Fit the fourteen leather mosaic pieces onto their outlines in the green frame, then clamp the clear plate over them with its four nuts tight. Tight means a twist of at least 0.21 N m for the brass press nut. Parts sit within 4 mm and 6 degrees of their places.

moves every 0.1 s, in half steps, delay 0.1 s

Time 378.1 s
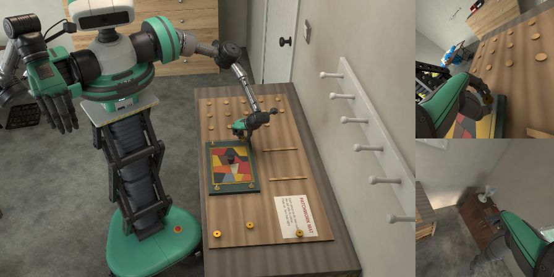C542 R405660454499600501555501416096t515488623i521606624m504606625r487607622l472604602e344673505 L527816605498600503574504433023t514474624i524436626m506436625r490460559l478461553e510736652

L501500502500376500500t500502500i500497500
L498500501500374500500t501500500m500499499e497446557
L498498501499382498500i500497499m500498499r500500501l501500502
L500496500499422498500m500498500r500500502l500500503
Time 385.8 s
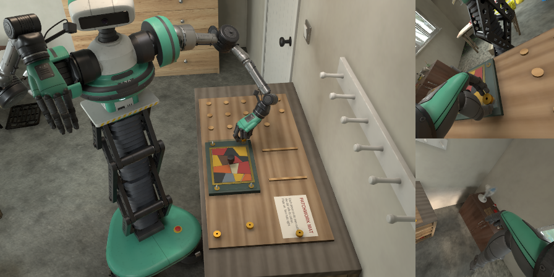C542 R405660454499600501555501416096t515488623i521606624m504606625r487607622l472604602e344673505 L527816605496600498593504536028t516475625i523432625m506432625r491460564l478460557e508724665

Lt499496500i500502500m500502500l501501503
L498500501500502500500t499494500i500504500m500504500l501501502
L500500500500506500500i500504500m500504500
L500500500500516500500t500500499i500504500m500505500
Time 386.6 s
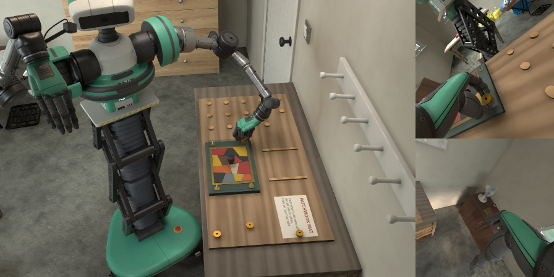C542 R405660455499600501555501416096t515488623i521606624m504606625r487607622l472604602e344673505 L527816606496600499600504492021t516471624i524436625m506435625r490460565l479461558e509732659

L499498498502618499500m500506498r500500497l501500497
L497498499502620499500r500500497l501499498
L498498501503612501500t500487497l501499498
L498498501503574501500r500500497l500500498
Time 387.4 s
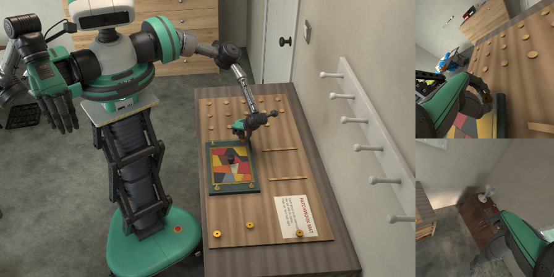C542 R405660454499600501555501416096t515488623i521606624m504606625r487607622l472604602e344673505 L527816605498600503551504414020t516471625i524436625m506436625r490459558l479460553e510737650

L499498503500498500500t499490497i499504499m500505498l500499499
L498498501500490500500t500497499i500501499m500501499l500499500
L500500500500476500500t500501500i500499500m500499500r500500501l500500501
L500500500500440500500t500501500i500498500m500498500l500501501
L501500502500402500500t500501500i500498500m500498500
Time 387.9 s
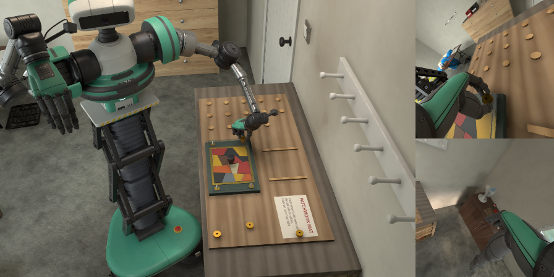C542 R405660454499600501555501416096t515488623i521606624m504606625r487607622l472604602e344673505 L527816605498600503561504421023t515472625i525435625m506434625r490459558l478459553e509737651

L501500502500380500500t501502500i500498500m500497500
L501500502500376500500i500499500m500499500
L501498502499376498500e498446559
L501496502499384498500t500501500r500500502l501500502
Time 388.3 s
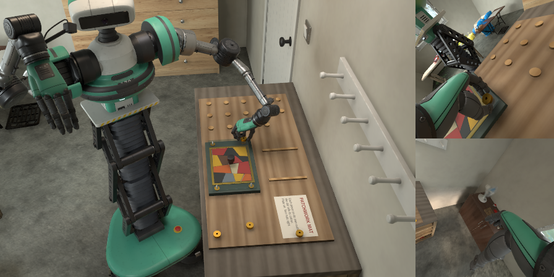C542 R405660454499600501555501416096t515488623i521606624m504606625r487607622l472604602e344673505 L527816605496600500600504492027t516474625i525433625m506432625r490459558l478460553e508732660

L500496500500424500500
L499498498498468501500i499499500r500500503l501501502
Lr500499503l500501503
Lt499500500r500499503
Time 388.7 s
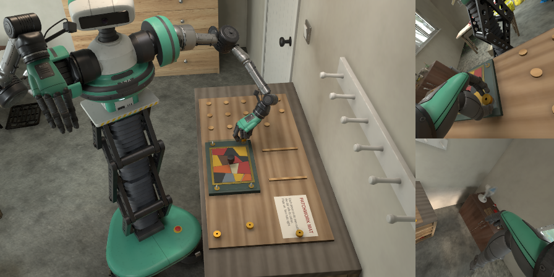C542 R405660455499600501555501416096t515488623i521606624m504606625r487607622l472604602e344673505 L527816605496600498593504536028t516475625i524432625m506433625r490459562l479461556e509724665

Lr500500502
L501500502r500500502l500500502
hold
L501500502t500499500r500500502
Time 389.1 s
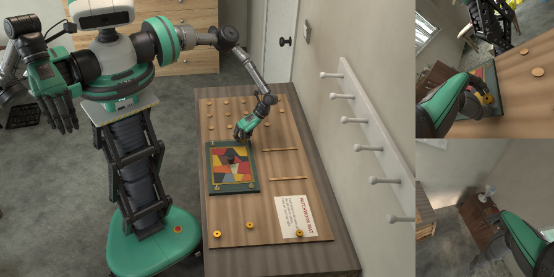C542 R405660454499600501555501416096t515488623i521606624m504606625r487607622l472604602e344673505 L527816606496600498593504536028t515475625i524432625m506433625r490459564l478461559e509724665

Lr500501501
hold
Lr500501501
hold
Lt500494500i500504501m500504501
L501500502500504500500
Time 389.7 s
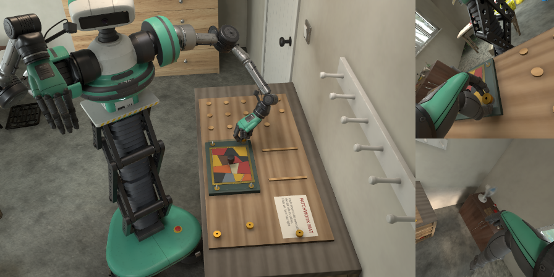C542 R405660454499600501555501416096t515488623i521606624m504606625r487607622l472604602e344673505 L527816606496600498593504536025t515473625i524433625m506433625r491460566l478461559e509724665

L501500502500510500500t500494500i500505500m500505500
L500500500500520500500t500497499i500502499m500502499
L500500500500546500500t500493498i499504499m500504498r500500499
L500500500500584500500t500487496i499506498m500506497r500500497l501499498
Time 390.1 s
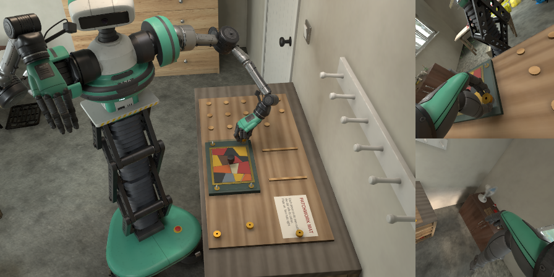C542 R405660454499600501555501416096t515488623i521606624m504606625r487607622l472604602e344673505 L527816606496600498598504520021t516471625i524436626m506435626r491460566l478461559e508728663

L499500498500608500500t500485496i499507498m500507497
L499500498502618499500r500500497l501499497
L499498498502620499500r500500497
L499498498503620501500l500500498
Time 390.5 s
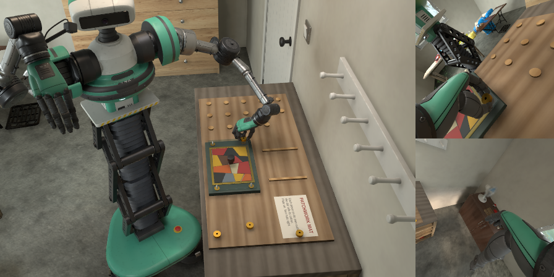C542 R405660454499600501555501416096t515488623i521606624m504606625r487607622l472604602e344673505 L527816606497600501583503444019t516470625i524437625m506435625r491460562l479460556e509737653

L498498501501596502500r500500497l500500498
L498498501500550500500
Lr499500497l500499498
hold
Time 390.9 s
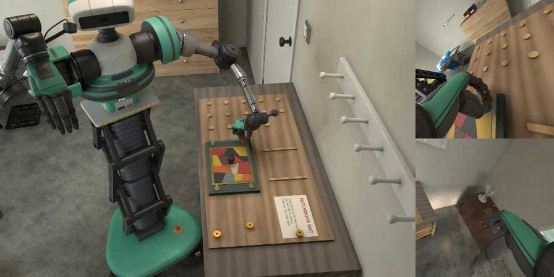C542 R405660454499600501555501416096t515488623i521606624m504606625r487607622l472604602e344673505 L527816605498600503551503414019t516470625i524437625m506435625r491460560l479460554e509737651

Lt500490497i500503499m500505498r500499498l500499498
L499498503501496502500t500495499i500502500m500502500r500500499l500500499
L499498503500488500500t500499500i499500500m500501500r500500501l500501501
L500500500502458499500t500501500i500499500m500499500
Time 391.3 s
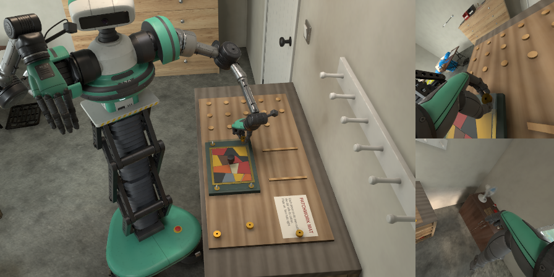C542 R405660454499600501555501416096t515488623i521606624m504606625r487607622l472604602e344673505 L527816606497600503553504415021t516472625i524437625m506435626r490460558l478459552e509737651

L500500500502418499500t500501500i500498500m500498500
L501500502500388500500t500502500i500497500m500498500e499486524
L503500501499378498500t500502500i500497500m500497500
L501498502499376498500t501502500m500498500
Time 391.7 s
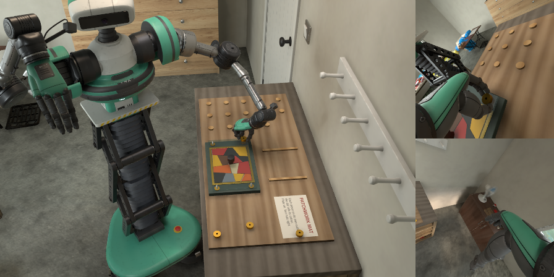C542 R405660454499600501555501416096t515488623i521606624m504606625r487607622l472604602e344673505 L527816606496600502592504461026t515474625i524434625m506433626r490460559l478460554e509735655

L498498501498376501500m500500499r500500502l501500502
L500496500498402501500t500500499r500500504l501501504
L500498500500450500500r500500504
L499498498499486498500r500499503l500501503
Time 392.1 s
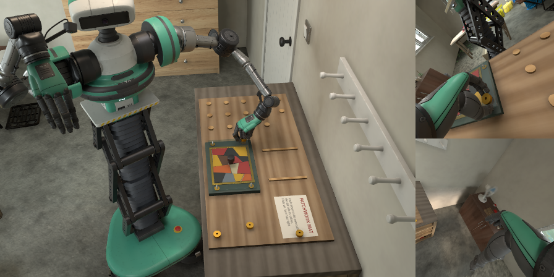C542 R405660455499600501555501417096t515488623i521606624m504606625r487607622l472604602e344673505 L527816606496600499594504534028t516475625i524432626m506432625r490460562l479461556e508726665

Lr500500502
Lr500500502l500500502
Lr500500502
L501500502
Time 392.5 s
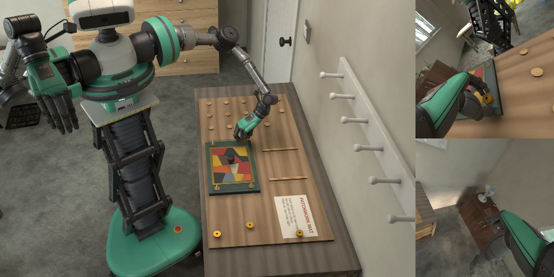C542 R405660454499600501555501416096t515488623i521606624m504606625r487607622l472604602e344673505 L527816605497600499593504536027t516475624i524432626m506432625r490460565l479461559e508725665

Lt499498500i500503500m500502500
L500500500500502500500t499496500i500506500m500504500
L498500501500506500500t500496500
L500500500500516500500t500496500i500501499m500504500
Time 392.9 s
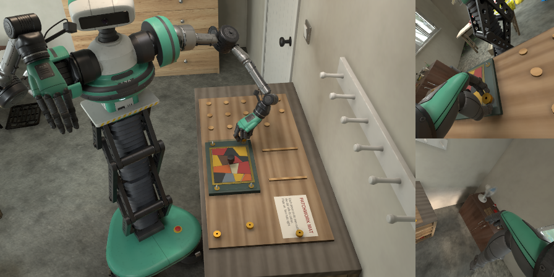C542 R405660455499600501555501416096t515488623i521606624m504606625r487607622l472604602e344673505 L527816606496600499594504535023t515473624i524435626m506435625r490460566l479461560e508725665

L500500500500530500500t500498500i499503499m500501500
L500502500500564500500t501493498i499505499m500502499r500500498l500500499
L501502502500598500500t501492498i499507499m500503499r500500497l501500497
L502500499501614502500t501491497m500504498
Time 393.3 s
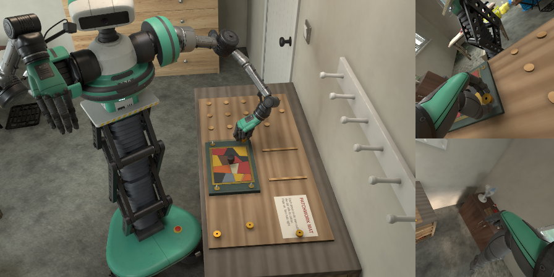C542 R405660455499600501555501416096t515488623i521606624m504606625r487607622l472604602e344673505 L527816606496600499600504492021t515471624i524436626m506435625r490460564l479461558e508733659

L502500499501618502500t500490497i499507498r500500497l501499497
L500500500500620500500t500489497m500505498r500500497
L500498500500612500500i499507498r500500497l500500498
L500498500502572499500t501489497r500500497l500500498
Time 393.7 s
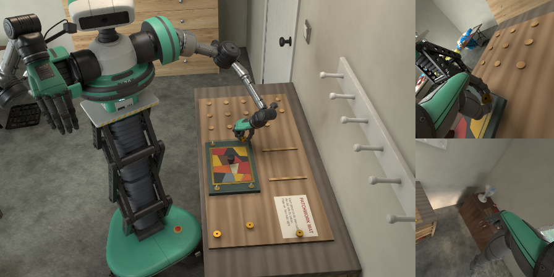C542 R405660454499600501555501416096t515488623i521606624m504606625r487607622l472604602e344673505 L527816605497600502561503421020t515471624i524437626m506436625r490460561l479460555e509738651

Ll500500498
Lr500499497l500499498
hold
Lt501492498i499505499m500504499
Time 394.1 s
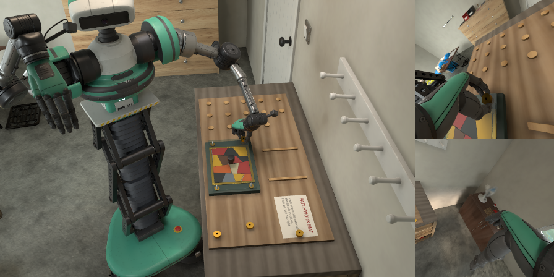C542 R405660454499600501555501416096t515488623i521606624m504606625r487607622l472604602e344673505 L527816605498600503551504414020t515471624i524437626m506436625r491459557l479459552e509738651

L501498502500490500500t500497500i500502500m500501500r500500501
L501498502500476500500t500501500i500499500m500499500r500501501l500501501
L501500502500438500500t500501500i500499500r500501501e500494506
L500500500500402500500t501501500i500498500m500498500
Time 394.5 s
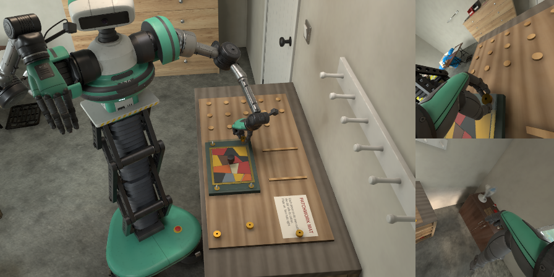C542 R405660454499600501555501416096t515488623i521606624m504606625r487607622l472604602e344673505 L527816606497600503574504433024t514473624i525435626m506434625r491460558l478460553e509737651

L501500502500380500500t501501500i500498500m500498500
L501500502500376500500
L499500503499376498500t500500499
L498498501499384498500r500500501
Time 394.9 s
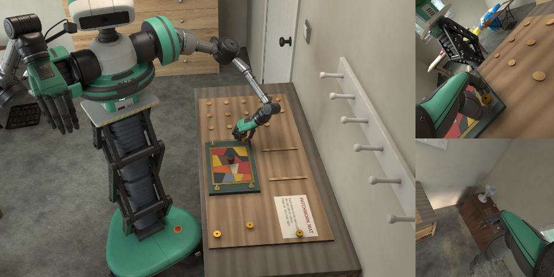C542 R405660454499600501555501417096t515488623i521606624m504606625r487607622l472604602e344673505 L527817606496600500599504513025t515473624i525433626m506433625r491460558l478460553e508732660

L499496498500424500500t500501500i499498500r500500502l500500502
L501498497498468501500t500501501
Lr499499504
Lr500500504l500500502
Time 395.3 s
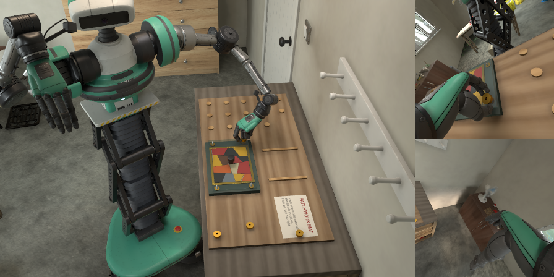C542 R405660454499600501555501416096t515488623i521606624m504606625r487607622l472604602e344673505 L527816606496600498593504536027t515474624i524432626m506432625r490460562l478460555e508726665

Lr500500504
Li500500499r500500502
Lt500495500i500507499m500505500r500500502l501501503
L498498501500502500500i500506500
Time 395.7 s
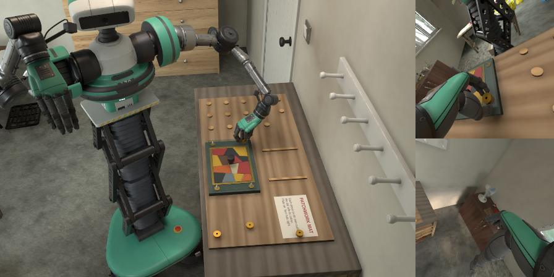C542 R405660454499600501555501416096t515488623i521606624m504606625r487607622l472604602e344673505 L527816606496600498593504536025t515473625i524433625m506433625r490460565l478461557e508726665

L500498500500510500500t500495500m500505500
L500500500500522500500t501497499i500501499m500501499
L500500500500548500500t501492497i499503498m500503498r500500498l500499499
L500500500500582500500t501487496i499505498m500506497r500500497l501500497e506544455
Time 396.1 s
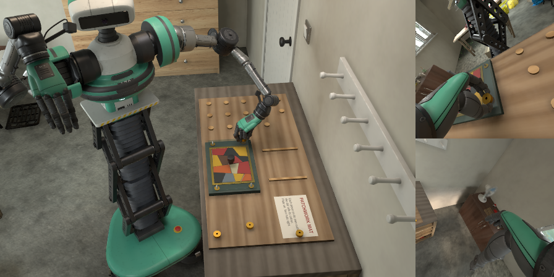C542 R405660454499600501555501416096t515488623i521606624m504606625r487607622l472604602e344673505 L527816606496600499599504512020t516471624i524436625m506435625r490460565l479461559e508729663

L501500497500608500500i499505499l501500497
L501498497501618502500t499488497r500500497l501500497
L499498498503620501500r500500497
L497498499500620500500l500500498
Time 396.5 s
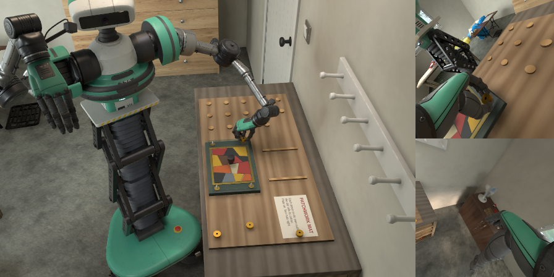C542 R405660454499600501555501416096t515488623i521606624m504606625r487607622l472604602e344673505 L527816605497600502576504435019t516470624i524436625m506435625r491460561l480461555e509737652

L498498501500596500500r500500497l500500498e509494484
L498498501500550500500
Lr499499497l500499498
Lt499492498i500502499m500504499
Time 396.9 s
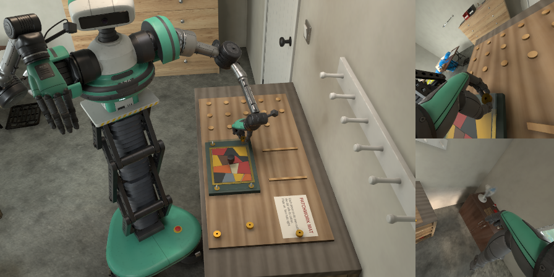C542 R405660454499600501555501416096t515488623i521606624m504606625r487607622l472604602e344673505 L527816605498600503551503414019t516470624i524437625m506435625r490460559l479461553e510736650

hold
L498498501500496500500t499496499i500501500m500502499
L498500501500488500500t500499500i500501500m500500499r500500501l500501501
L500500500500458500500t500501500i500499500m500499500
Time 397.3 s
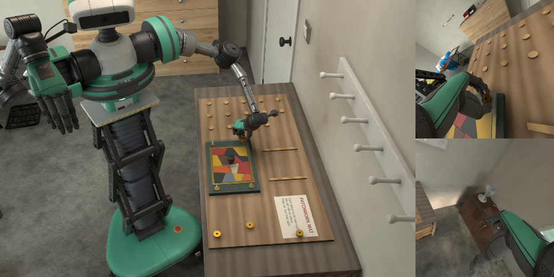C542 R405660454499600501555501416096t515488623i521606624m504606625r487607622l472604602e344673505 L527816605498600503557504418022t515472625i524436625m506434625r490460558l478461553e510736651

L500500500500418500500t500501500i500498500m500498500
L501500502502388499500t500502500i500497500m500498500
L501498502500378500500
L501498502500376500500
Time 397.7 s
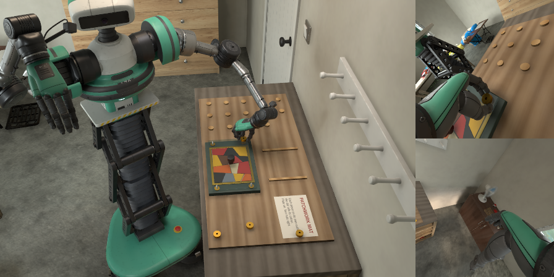C542 R405660454499600501555501416096t515488623i521606624m504606625r487607622l472604602e344673505 L527817606496600501596504471026t515474625i524433625m506432625r490460559l478461553e509735655

L501498502499376498500e497436564
L501498502499402498500r500500502l501500502
L502498499500450500500r500500504l501500503
L499498498498486501500i500499500r500501504l501501503
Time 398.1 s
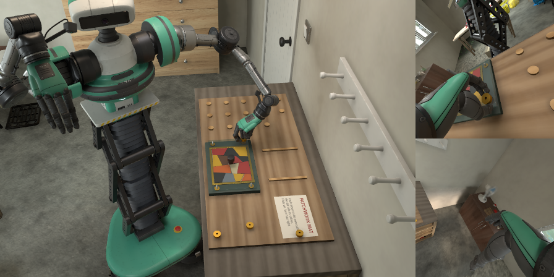C542 R405660455499600501555501416096t515488623i521606624m504606625r487607622l472604602e344673505 L527816606496600499593504536026t515474625i524433625m506432625r490460561l479461555e509725664

Lr500501503l500500502
Lr500500502l500500502
L500500500500500500500r500500502
Ll500500502
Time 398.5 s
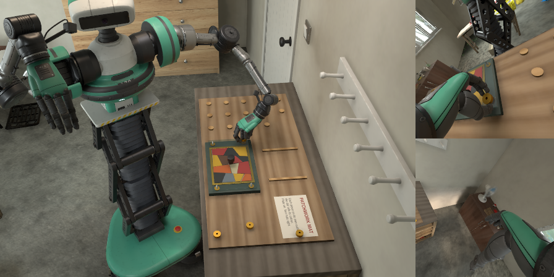C542 R405660454499600501555501416096t515488623i521606624m504606625r487607622l472604602e344673505 L527816605496600498593504536027t515474625i524432625m506432625r490460564l479461558e509724665

Lr500500502
hold
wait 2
L499500498
hold
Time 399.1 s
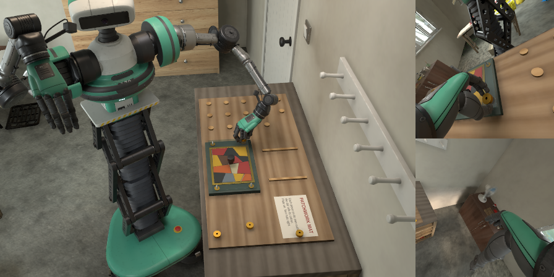C542 R405660454499600501555501416096t515488623i521606624m504606625r487607622l472604602e344673505 L527816605496600498593504536027t515474625i524432625m506432625r490460566l478461559e509724665

hold
hold
L498498501500502500500t500494500i500505500m500504500
L498498501500506500500
L500500500500516500500t500499500i500505500m500505500
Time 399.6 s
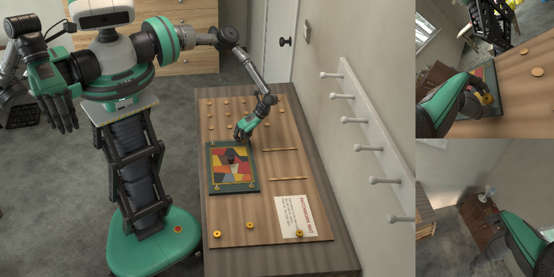C542 R405660454499600501555501416096t515488623i521606624m504606625r487607622l472604602e344673505 L527816605496600499594504535022t515473625i524435625m506435625r490460566l478461559e509725664

L500500500500530500500i499500500m500505500
L500500500500564500500t500495499i499501500m501500500
L500500500500598500500t500489498i499504499m500501499r500499499
L502500499500616500500t501485496i499507498m500503498r500500497l501499497
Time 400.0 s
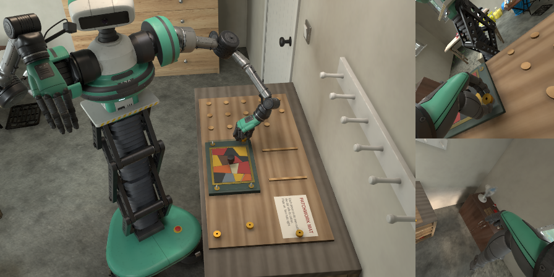C542 R405660454499600501555501416096t515488623i521606624m504606625r487607622l472604602e344673505 L527816605496600500600504493021t515472625i524435626m506436625r490460566l478461559e509733658

L501500497500620500500t501485496i499508498m500505498
L499500498501620502500m500506498r500500497
L498498501502612499500r500500497l500500498
L498498501502572499500r500500497l500500498
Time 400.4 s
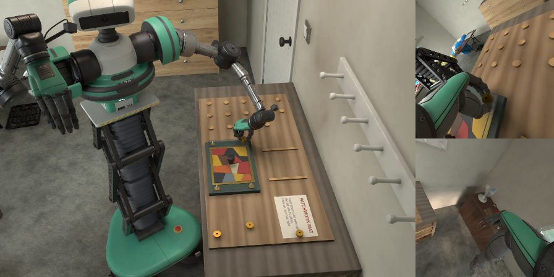C542 R405660454499600501555501416096t515488623i521606624m504606625r487607622l472604602e344673505 L527816605497600503561504421020t515470625i524435626m506436625r490460562l479460556e509737651

hold
L501500502500504500500t500489497m500505498r500500497l500499498
L501500502500500500500t500491498i499507498m500504498l500499498
Lr500499498l500499498
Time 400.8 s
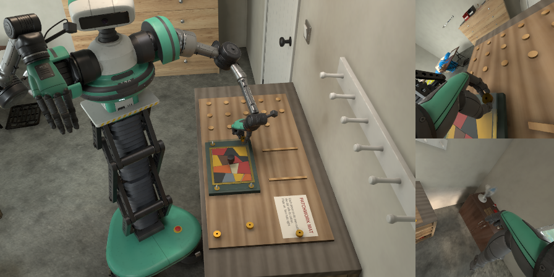C542 R405660454499600501555501416096t515488623i521606624m504606625r487607622l472604602e344673505 L527816605498600503551504414020t515471625i524435626m506436625r490460559l479460553e510737650

L500498500500498500500t500492498i499505499m500503499
L500498500500490500500t500497500i500501500m500501500r500500501l500500501
L500500500500476500500t500500499i500499500m500499500
L500500500500440500500t500501500i500499500m500499500e500494506
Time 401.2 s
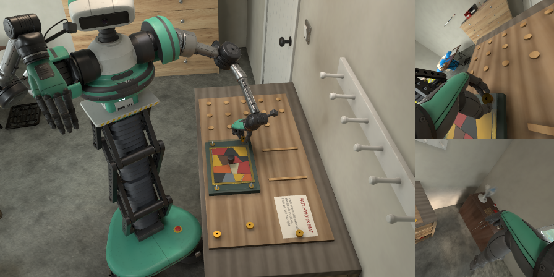C542 R405660454499600501555501416096t515488623i521606624m504606625r487607622l472604602e344673505 L527816605498600503558504418022t514472625i524435626m506435626r491460559l478459553e510737651

L500500500500402500500t501501500i500498500m500498500
L503500501500380500500t501502500i500497500m500497500
L501500504500376500500t501502500i500497500m500497500
L500498504499376498500t500502500
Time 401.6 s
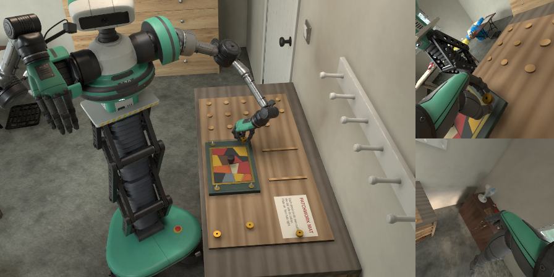C542 R405660454499600501555501416096t515488623i521606624m504606625r487607622l472604602e344673505 L527817605496600501598504481027t515474625i524431626m506432625r490460559l478459553e509734656

L499498503499382498500r500500502l500500502
L499496498500424500500i500501500l500500503
L499498498498468501500t500499500r499499504
L499500498498494501500r500500504
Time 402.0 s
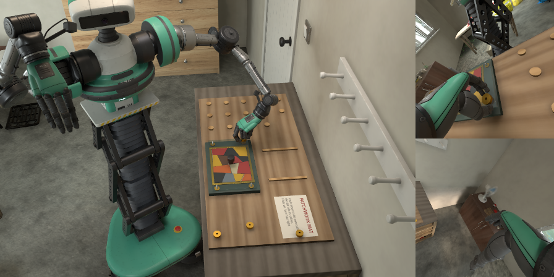C542 R405660455499600501555501416096t515488623i521606624m504606625r487607622l472604602e344673505 L527816606496600499593504536028t515475625i524432626m506431626r490460562l478459556e508725665

L500500500r500500504l500500502
Lr500500502
Lt500496500i500505500m500503500r500500502l501502503
L499500503500502500500t500493500i500507500m500506500
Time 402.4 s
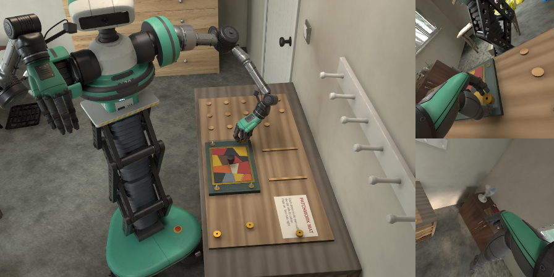C542 R405660454499600501555501416096t515488623i521606624m504606625r487607622l472604602e344673505 L527816605496600498593504536024t515473625i524434626m506433626r490460566l479461559e508725665

L500500500500506500500t500496500i500508500
L500500500500516500500t500499499i499503499
L500500500500530500500t501492498i499504499m500502499r500500499
L500500500500564500500t501486497i499506498m500504498r500500497l500500498
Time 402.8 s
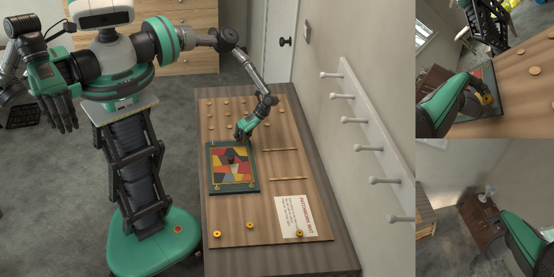C542 R405660454499600501555501416096t515488623i521606624m504606625r487607622l472604602e344673505 L527816606496600499598504520021t515472625i524437626m506436626r490460566l479461560e508728663

L501500497500598500500t501483495i499508497m500506497l501500497e505548448
L501500497500616500500r500500497
L500498496501620502500t500485496r500500497l501499497
L499498496501620502500r500500497
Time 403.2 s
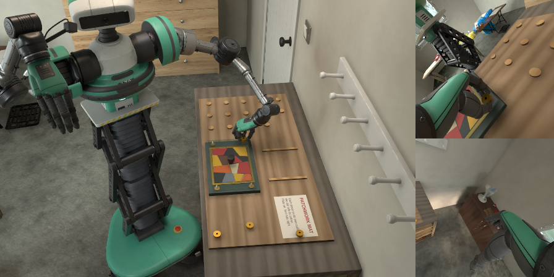C542 R405660454499600501555501416096t515488623i521606624m504606625r487607622l472604602e344673505 L527816605496600502582504444019t516470625i524437626m507435625r490460562l479461556e509736653

L497498499500612500500r500500497l500500498
L497498499500574500500r500500497l500500498
hold
Lr500499497l500499498
